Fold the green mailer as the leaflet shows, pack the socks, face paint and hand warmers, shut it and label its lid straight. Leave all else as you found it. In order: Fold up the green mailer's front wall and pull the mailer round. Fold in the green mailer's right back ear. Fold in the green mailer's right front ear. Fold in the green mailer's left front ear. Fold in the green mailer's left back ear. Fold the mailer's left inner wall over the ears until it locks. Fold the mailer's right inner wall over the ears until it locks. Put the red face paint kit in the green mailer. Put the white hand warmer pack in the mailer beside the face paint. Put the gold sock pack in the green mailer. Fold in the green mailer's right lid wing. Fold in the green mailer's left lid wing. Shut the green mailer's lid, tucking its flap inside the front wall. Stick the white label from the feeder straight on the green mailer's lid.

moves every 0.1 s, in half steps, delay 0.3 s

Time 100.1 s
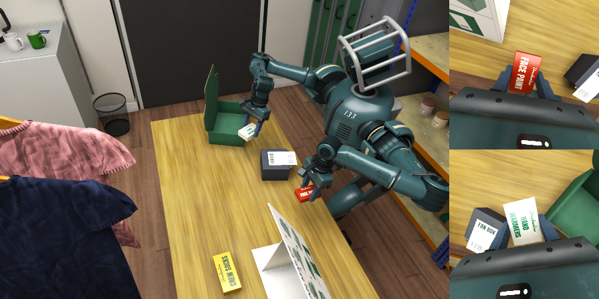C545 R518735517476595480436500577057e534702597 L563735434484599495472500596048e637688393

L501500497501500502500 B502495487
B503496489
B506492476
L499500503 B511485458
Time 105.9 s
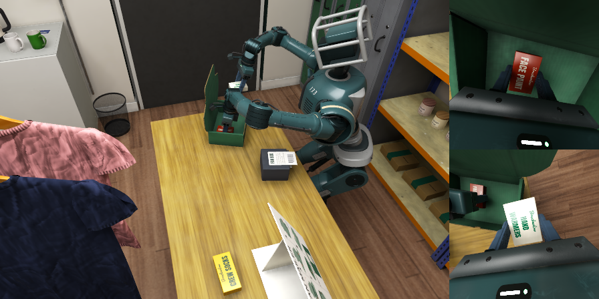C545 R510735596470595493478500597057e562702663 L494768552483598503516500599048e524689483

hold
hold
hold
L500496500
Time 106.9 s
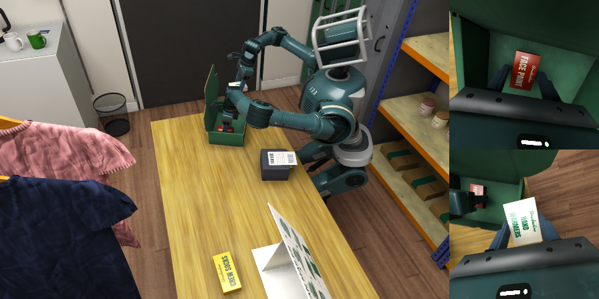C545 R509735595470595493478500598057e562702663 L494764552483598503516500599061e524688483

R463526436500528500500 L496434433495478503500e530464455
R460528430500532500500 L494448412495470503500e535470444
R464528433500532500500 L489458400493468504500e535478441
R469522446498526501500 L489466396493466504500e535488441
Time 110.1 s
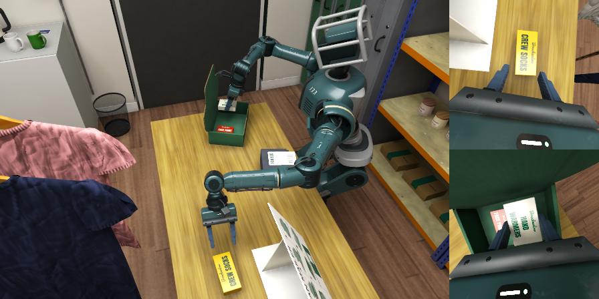C545 R497745572469595505515500599057e545703637 L491750389513583446402503482061e559704428

hold
hold
hold
hold
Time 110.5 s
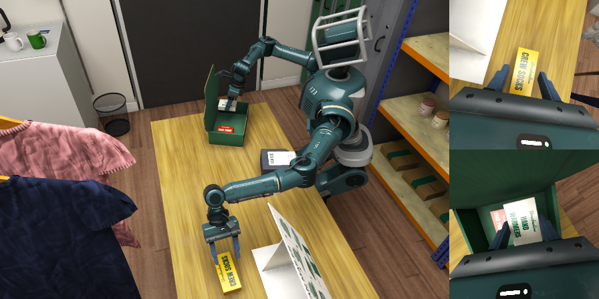C545 R497745572469595505515500599057e545703637 L494751378517582445404500470061e556705429

R502512499 L500506500500500500529
R501526497 L497510499
R499548498 L496518500
R498564497 L494522501500502500500
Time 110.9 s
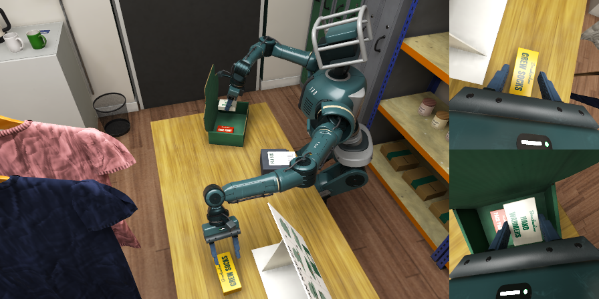C545 R497745572469595505515500599057e545703637 L494751378517582445404500471061e556705430

R501570497 L493528499
R501564497e499526503 L492532498
R500552500 L495536496
R500536500 L499538494501502502500
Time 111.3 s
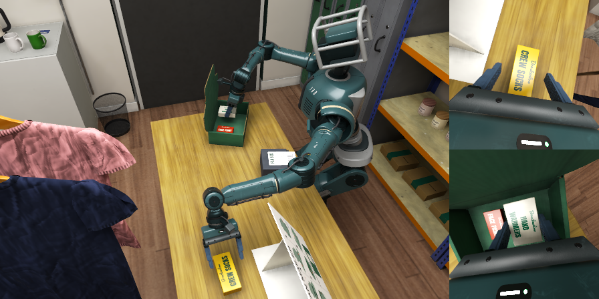C545 R497757572470595505515500599057e544708638 L493755378517582445404501471090e555706430

R500522500 L502536492
R500512500 L504532491
L502524492
L502516495
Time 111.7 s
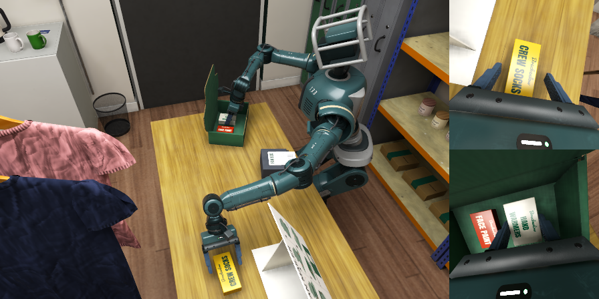C545 R497767571469595505515500599057e544713638 L492763377516582445404500472090e554708431

hold
hold
L500500500
hold
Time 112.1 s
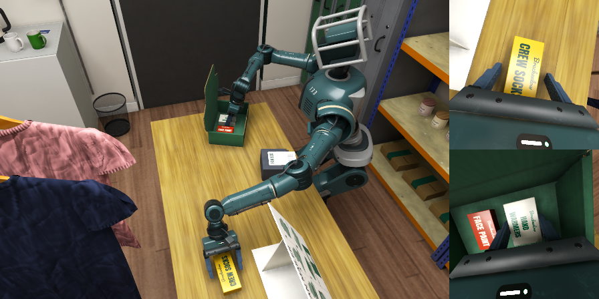C545 R496768571469595505515500599057e544714638 L492767376516582445404500472090e553710431

R500500500500498500513 L500500500500500500497
L500500500500500500496
hold
L500500500500500500497
hold
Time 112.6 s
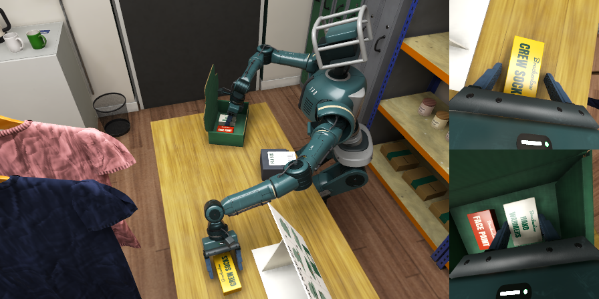C545 R496768571469595505515500599061e544714638 L492767376516582445404500472087e553710431

L500500500500500500497
hold
L500500500500500500497
hold
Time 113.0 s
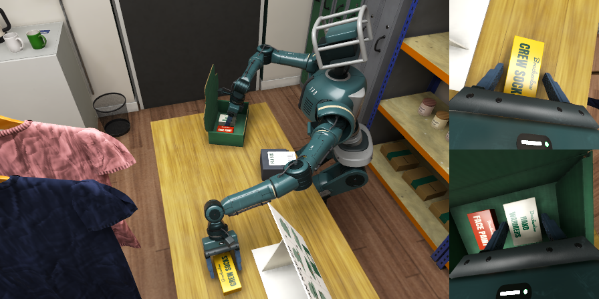C545 R496768571469595505514500599070e544714638 L492767376516582445404500472083e553710431

L500500500500500500497
hold
L500500500500500500497
hold
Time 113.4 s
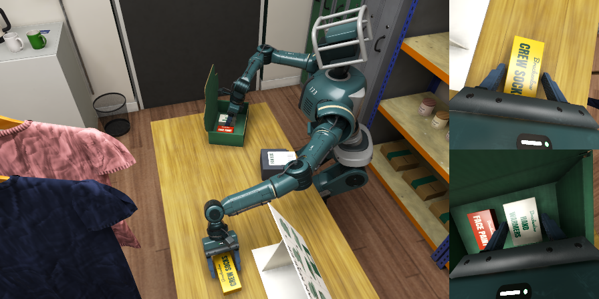C545 R497768571469595505514500599070e544714638 L492767376516582445404500472077e553710431

L500500500499500498497
hold
L500500500500500500497
hold
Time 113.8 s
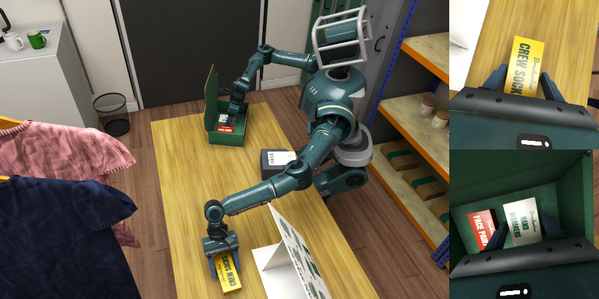C545 R497768571469595505514500599070e544714638 L492767376516582445404500472071e553710431

L500500500500500500497
hold
L500500500500500500497
hold
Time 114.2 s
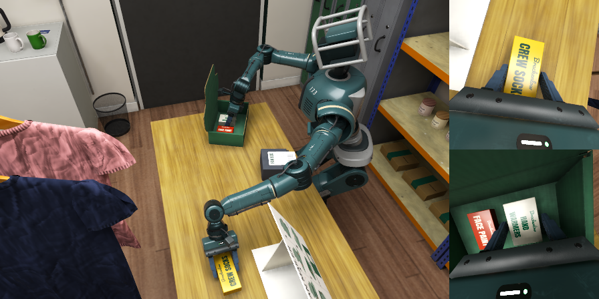C545 R497768571469595505514500599070e544714638 L492767376516582445404500472065e553710431

hold
L500500500500500500497
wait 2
R502494499
R502484499
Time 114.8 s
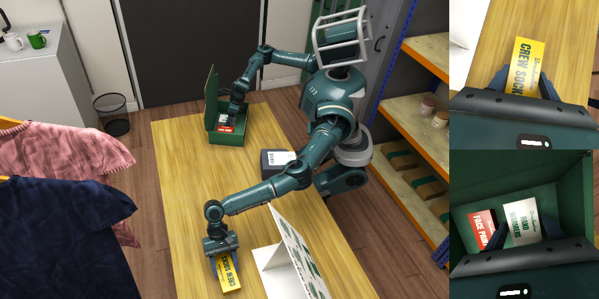C545 R497768571469595505514500599070e544714638 L493767376516582445404500472059e553710431

R503462498
R504440500
R509420504497500499500
R511410512495500498500e512454516
R511412528488500495500
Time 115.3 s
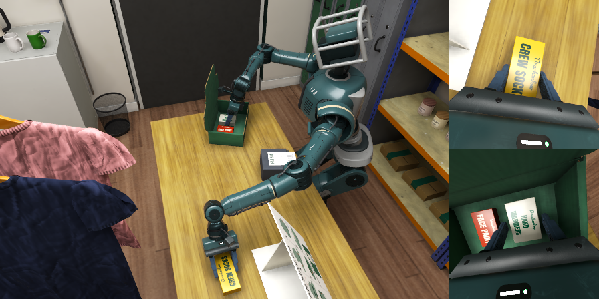C545 R497764571469595505514500599070e544712638 L493767376516582445404500472059e553710431

R511420544481498495500
R512436562475498493500
R514452573473498492500
R514472582470496492500
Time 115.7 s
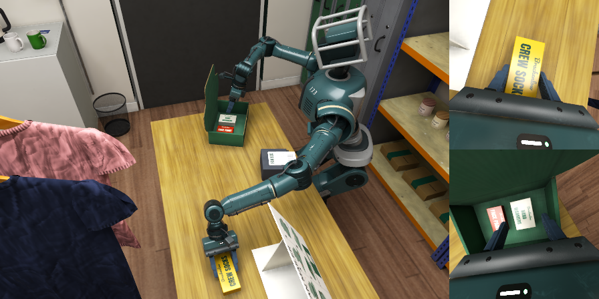C545 R499746574471596500514504599070e547704642 L493767376516582445404500472059e553710431

R514488589470496492500
R513502592470496492500
R510510591473498492500e572534565
R510512586474498494500e567528554
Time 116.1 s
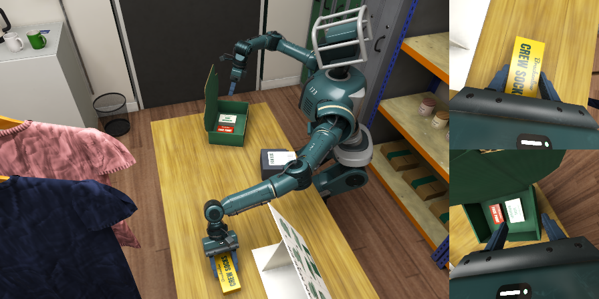C545 R502735589476595480513523596070e557706658 L493767376516582445404500472059e553710431

R510506579478498494500e554520538
R507500561483498494500e537512525
R504498539489498497500
R502498520495500498500
